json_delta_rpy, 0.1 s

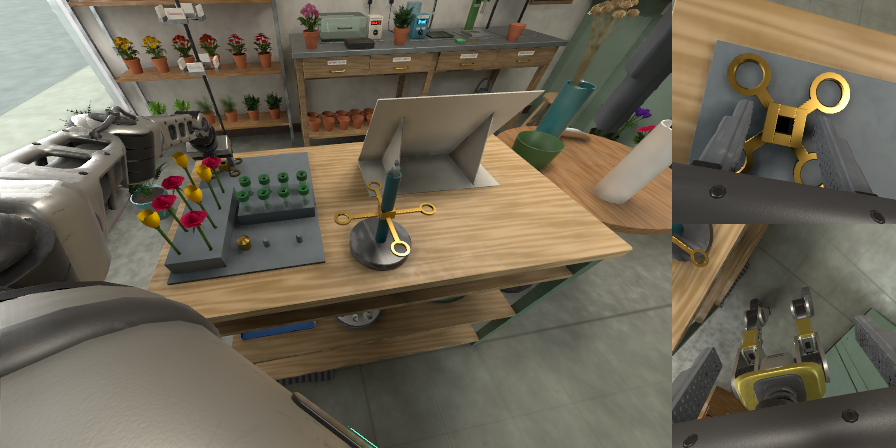R 327 -96 422, 0 0 -100, 0 -100 0, 110. L 509 701 30, 39 32 -86, 64 -77 0, 51. Base. Head 30 48. Camera 108 39 484, 58 33 -74, 50 -87 0

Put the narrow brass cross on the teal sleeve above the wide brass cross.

{"left": {"position": {"x": 0.4, "y": 0.2, "z": -0.1}, "grip": 0.10}}
